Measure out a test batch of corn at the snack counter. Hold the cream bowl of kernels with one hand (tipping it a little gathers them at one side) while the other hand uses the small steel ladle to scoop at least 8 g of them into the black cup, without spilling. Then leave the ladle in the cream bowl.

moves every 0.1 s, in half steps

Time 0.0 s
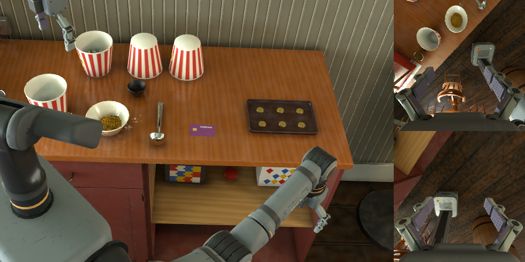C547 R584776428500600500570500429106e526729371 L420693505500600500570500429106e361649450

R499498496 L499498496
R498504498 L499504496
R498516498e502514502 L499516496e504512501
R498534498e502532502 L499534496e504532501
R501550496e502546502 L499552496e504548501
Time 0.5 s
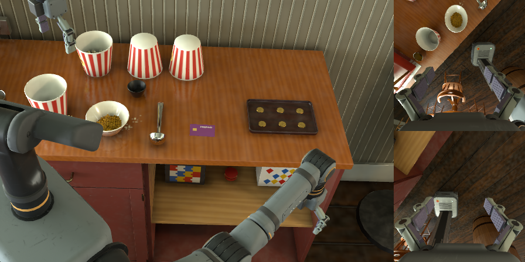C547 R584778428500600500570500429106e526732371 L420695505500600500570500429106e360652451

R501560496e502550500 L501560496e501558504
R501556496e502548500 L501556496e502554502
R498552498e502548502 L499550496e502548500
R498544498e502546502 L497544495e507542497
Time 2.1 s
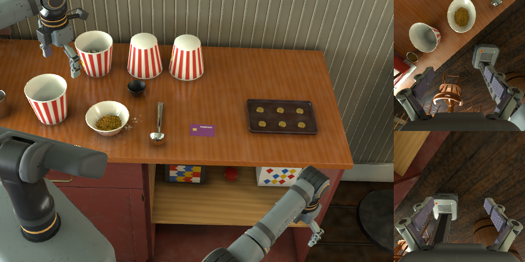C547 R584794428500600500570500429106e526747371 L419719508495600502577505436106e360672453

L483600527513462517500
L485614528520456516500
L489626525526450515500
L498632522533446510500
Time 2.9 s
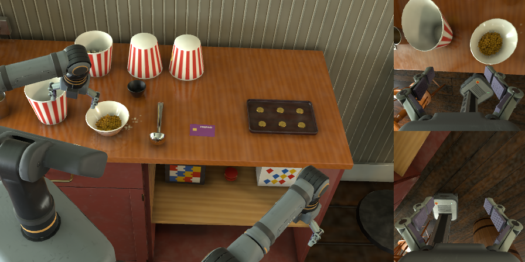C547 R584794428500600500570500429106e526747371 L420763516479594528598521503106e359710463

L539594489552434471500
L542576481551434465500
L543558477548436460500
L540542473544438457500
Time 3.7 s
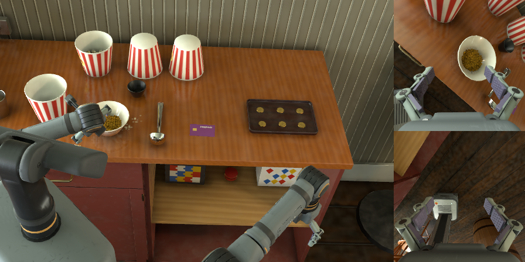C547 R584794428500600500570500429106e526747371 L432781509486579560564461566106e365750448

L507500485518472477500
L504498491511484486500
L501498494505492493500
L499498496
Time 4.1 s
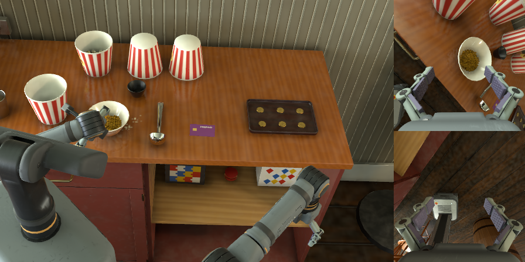C547 R584794428500600500570500429106e526747371 L433781508486576564553451569106e367755444

hold
hold
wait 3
L497494495
hold
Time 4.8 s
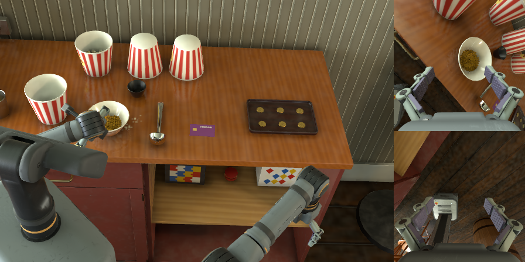C547 R584794428500600500570500429106e526747371 L433781508486576564553451569106e367755444

hold
hold
L497504504500500500460
L496512509500500500460
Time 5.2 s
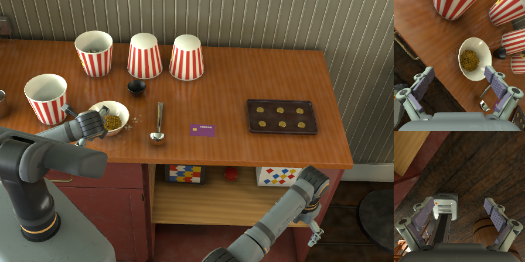C547 R584794428500600500570500429106e526747371 L433781508486576564553452569104e366755444

L495522517500500500460
L492528523500500500460
L491532527500500500460
L491530527502500500460
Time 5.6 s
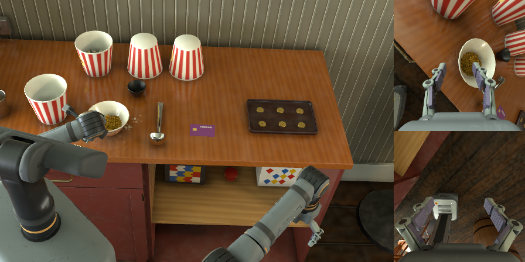C547 R584794428500600500570500429106e526747371 L432786512486576563553452570060e367756443

L494528523
L495524517
L496516513500502500500
L497510508
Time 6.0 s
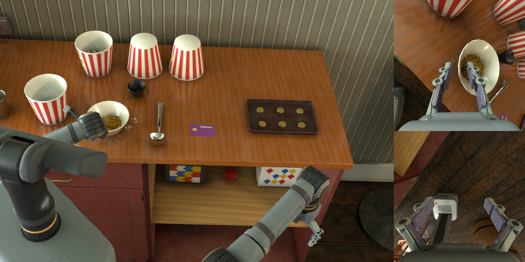C547 R584794428500600500570500429106e526747371 L431791517486576564554452569035e368758442

L497504504
hold
hold
L498496498500500500465
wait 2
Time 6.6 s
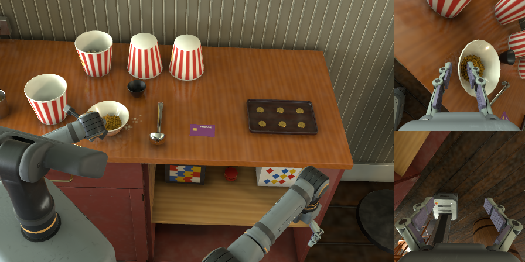C547 R584794428500600500570500429106e526747371 L431792517486576564554452569035e368758442

hold
hold
hold
hold
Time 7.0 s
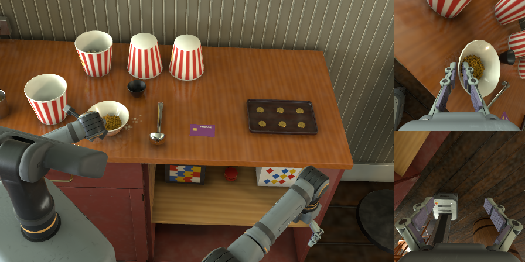C547 R584794428500600500570500429106e526747371 L431792517486576564554452569008e368757442

hold
hold
L499498496
hold
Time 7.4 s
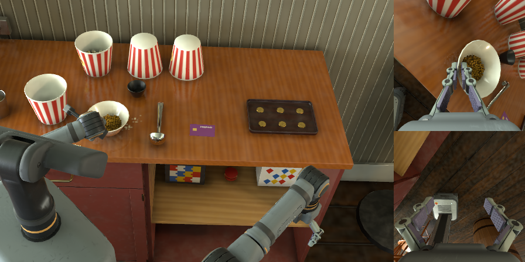C547 R584794428500600500570500429106e526747371 L431792517486576563554452569007e368757442

hold
L499488496
L499476496
L500454498
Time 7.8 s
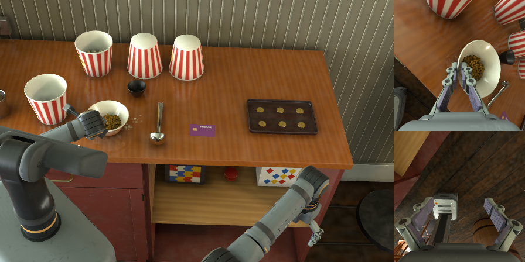C547 R584794428500600500570500429106e526747371 L431791517486576563554453570007e367757443

R498494500502500500460 L505440497
R490482512506496501460 L520438491502508498500
R481468527509492504460 L537450484502518498500
R472456542513488506460 L553460479502526498500
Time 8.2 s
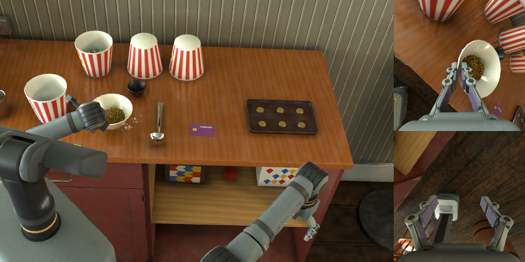C547 R582791432499600503573503431088e526747372 L435781516490577564559453566007e367753447

R467450549517488507460 L561466478502528498500
R462446554519486507460 L565466477502532498500
R457444557519484507469 L569466476502536498500
R452444562521482508500 L572468474502538498500
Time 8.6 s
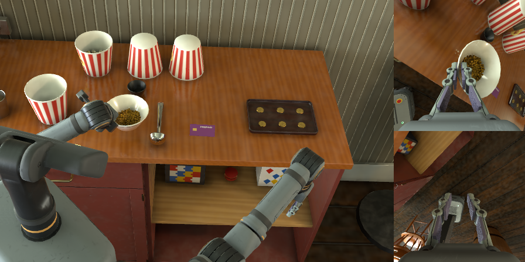C547 R575782442493599514578514439035e525744375 L447775512503577564571453552007e374759445

R449444566521482508500 L574468475502538498500
R447444568523482508500 L575472477502538498500
R445446567523482508500 L576474475502538498500
R441448567523482508500 L576476475503538496500
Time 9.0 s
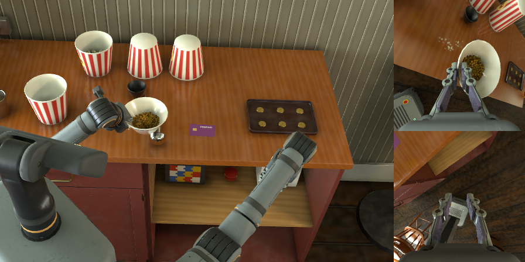C547 R565772455487596526583525451035e522741380 L461771509518577562581453534007e385767442

R441450567523482508500 L576476475503540496500
R440454562523484508500 L575480477501542496500
R442456561521484508500 L575482477500542498500
R445460555521484508500 L573484477500542498500
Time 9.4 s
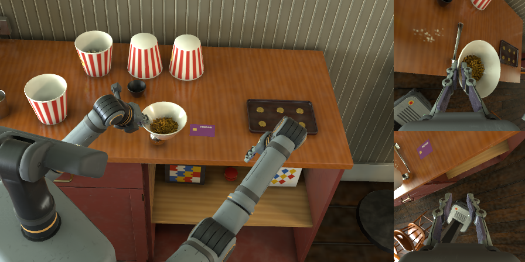C547 R555764468479591536587535464035e520737384 L474769505534577555587453512007e396771439

R448462552523482508500 L573482477500542498500
R451466544521484508500 L569484476501542496500
R452470540521484508500 L569484476501540496500
R457472535519486506500 L565486477501536496500
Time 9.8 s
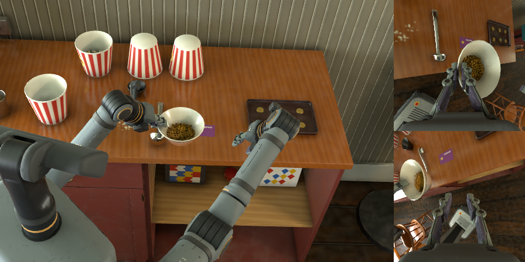C547 R547759476472585544588542476035e518734387 L486767502546577545588453492007e406772438

R462476530519486506500 L563486477500534498500
R467480523517488505500 L559486478500532498500
R472482517515488505500 L555486477500530498500
R478486510513488504500 L550486481501528496500
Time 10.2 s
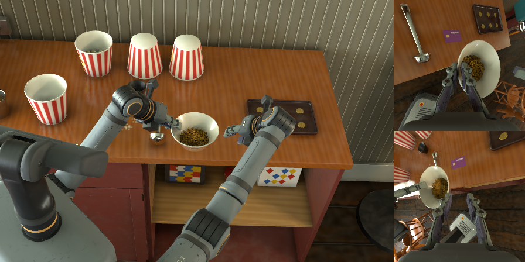C547 R541756481465579550588547489035e516734388 L498765498554577534584453472007e416771438

R481488507513490504500 L544486482501526496500
R487492502 L529488487
L514492490500508498500
hold
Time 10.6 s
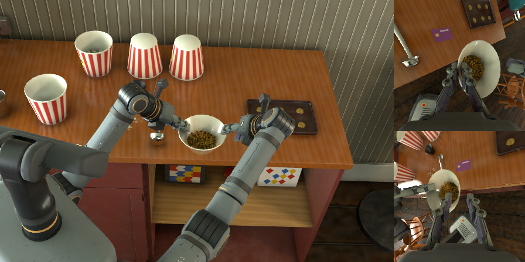C547 R539755483462576553587548494035e516735388 L503764497558576528580452464007e421770438

hold
hold
L498496498499500496500
hold
R497496491
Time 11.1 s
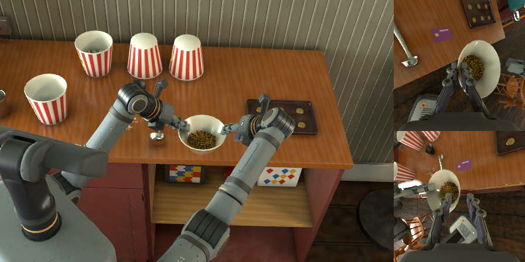C547 R539755483462576553587548494035e516735388 L503764497559576528580452464007e421771438

hold
hold
L499494496
hold
hold
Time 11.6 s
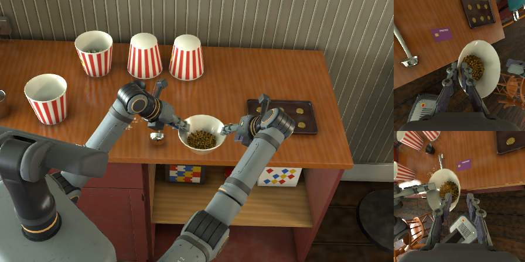C547 R539754482462576553587548494035e516735387 L503764497559576528580451464007e421771438

R491510504
R483524515500500498500
R478534520501500496500
R478532518
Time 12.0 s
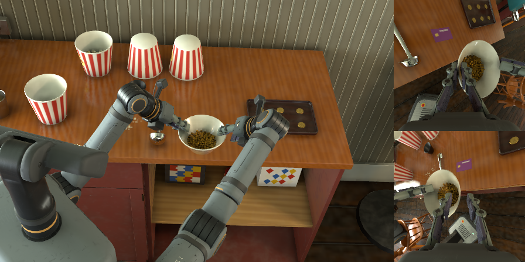C547 R536759485462576553588547494035e514735388 L503764497559576528580451464007e421771438

R481526515
R486520512502500498500
R491512506
R493508503
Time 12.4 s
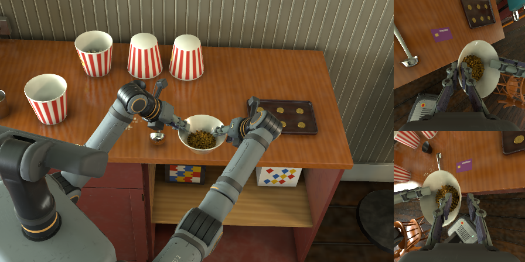C547 R534763488463576553588547495035e512735389 L503764497559576528580451464007e421771438

R496502499500500498500
hold
hold
R499496496500500500465
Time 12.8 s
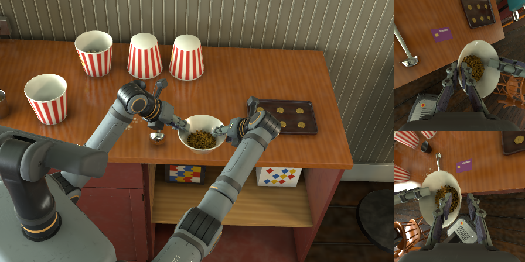C547 R534763488464576553589546495035e512735389 L503764497559576528580451464007e421771438

hold
hold
hold
hold
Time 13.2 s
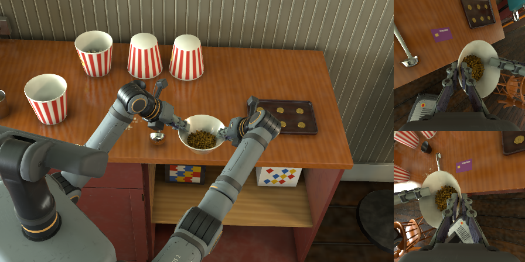C547 R534763489464577553589546494007e512735390 L503764497559576528580452464007e421771438

hold
hold
hold
hold
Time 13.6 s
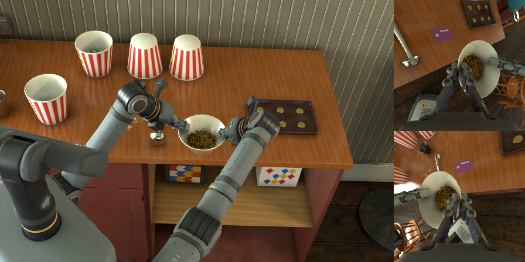C547 R534763489465577553589545493007e512735390 L503764497558576529580452464007e421771438

hold
L501498496500502500528
hold
hold
hold
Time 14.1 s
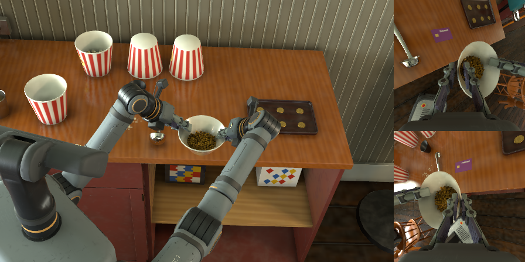C547 R534764488464577553589545495006e512735390 L503764497558576529580452464019e421771438

hold
hold
L491490494
L482476489
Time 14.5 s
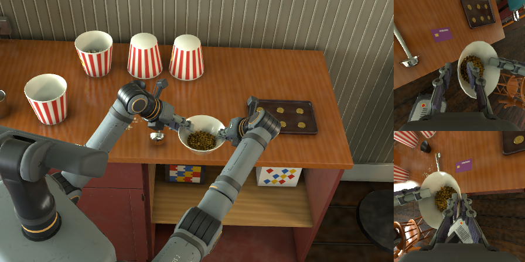C547 R534764489464577553589545495006e512735390 L503764497559576528580452464035e421771438

L469458482
L460446476
R505490493502502502500 L454456498496498501493
R522482490502506502500 L454484538491494503500
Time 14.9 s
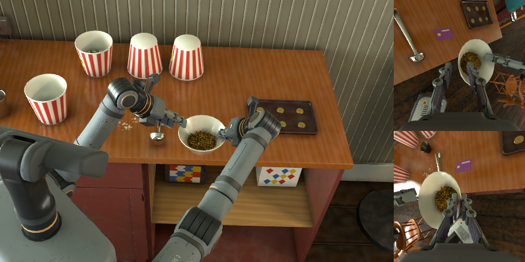C547 R534764489464577553589545495006e512735389 L497757494559576528580452464035e415769443

R538472482502510502500 L454514577485492503500
R544464471500510502500 L454530597483490505500
R538460456499512504500 L453534601481490505500
R525458440499512504500 L454536597479488504500
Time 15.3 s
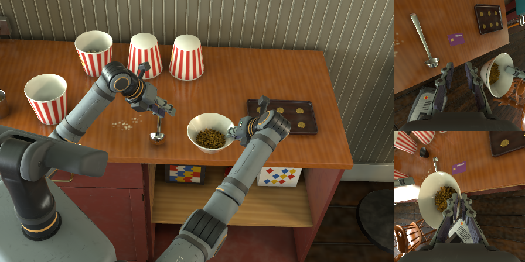C547 R541758485467576555588546489006e515736388 L488761510555580523583451474028e404760455

R515462430501512504500 L453538591479486504500
R505470426499512504500 L456542588479486506500
R500484433499510504500 L456550586481486507500
R498498443499510504500 L460558588481486507500
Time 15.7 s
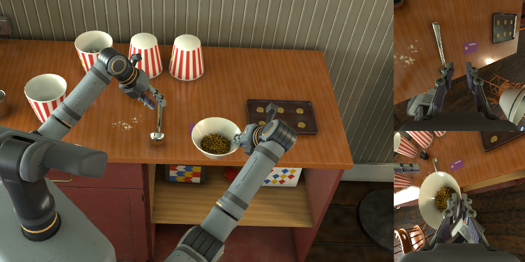C547 R543753473471576558586547482006e513746383 L480768527551585515586451487028e403754461

R497510459499508504500 L462564587482488507500
R499520473499506504500 L464564585485490505500
R499518484499504504500 L476560565489492504500
R500510490 L495552538
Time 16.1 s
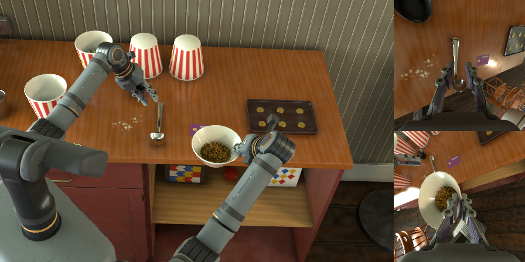C547 R543756468472576559585548478006e511751379 L474780543548588508588452498028e410747467

L510538512
hold
hold
hold
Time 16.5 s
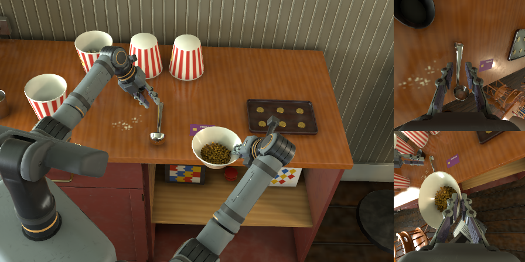C547 R543757467472576559585548478006e511752379 L475785545547588509588453499028e413746467

hold
hold
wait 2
L501496494
R499496496
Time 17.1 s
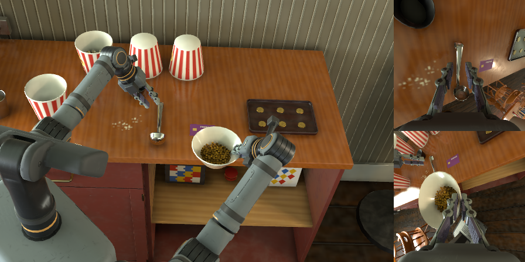C547 R543757467472576559585548478006e511751379 L475785545547588509588453499028e413746467

hold
hold
L509514496
L519532497
L525544498
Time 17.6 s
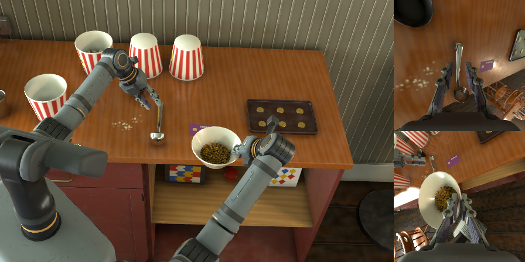C547 R543757467472576559585548478006e511751379 L477788545547588509588453499028e415747466

L525542498
R499496496502500502500 L519534497
L515526497
L509518496
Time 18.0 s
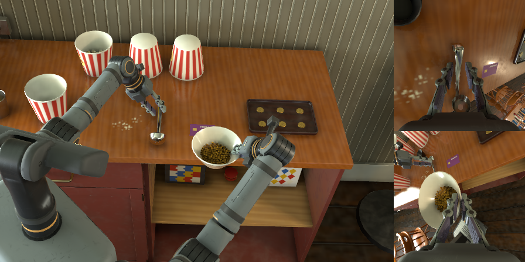C547 R543757467472576559584549478006e511752379 L481796545547588509588453499028e419746466

L507510495
L503504496
hold
hold
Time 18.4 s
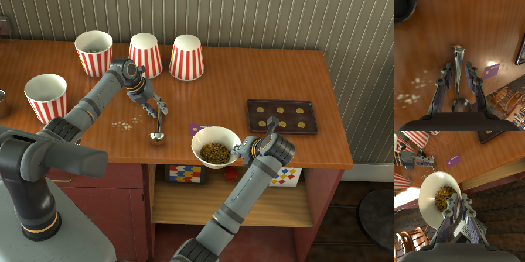C547 R543757467472576559584549478006e511752379 L482798545547588509588453499028e421746466

L499496496500500500472
hold
hold
hold
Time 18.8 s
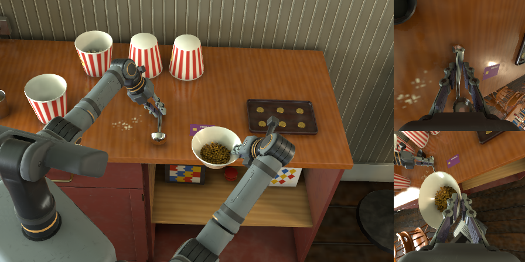C547 R543757467472576559584549478006e511752379 L482798545547588509588453499013e421745466

hold
hold
hold
hold
